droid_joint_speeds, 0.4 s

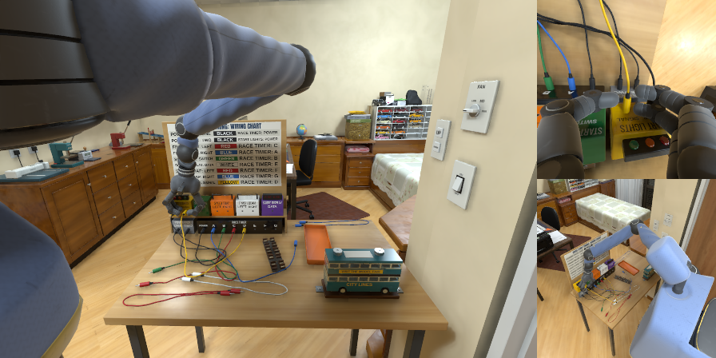R joints 95 33 -114 98 -56 1 67, 810 -113 113, 9 20 -98, 4 98 20, 22, tips 0 -23 159, 15 21 160, -15 21 160. Torso joints 792. Base. Camera -121 -425 556, 95 -4 -31, -5 -100 -2

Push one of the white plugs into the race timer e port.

[0.13, 0.11, -0.03, 0.38, -0.04, -0.11, -0.38, 0.92, 0.000, 0.009, -0.003, 0.000, -0.010, -0.003, 0.000, -0.009, -0.002, -0.004, 0.000, 0.000, 0.000]
